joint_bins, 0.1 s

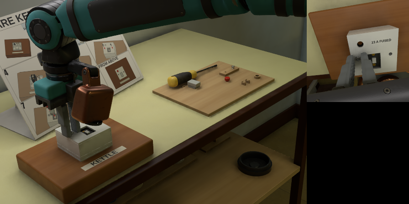R joints -17 3 103 0 74 -166, 649 184 99, 0 0 -100, 5 -100 0, 14. Camera -66 643 577, 64 -62 -46, -72 -70 -5

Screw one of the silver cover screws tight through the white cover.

128 128 128 128 128 170 0
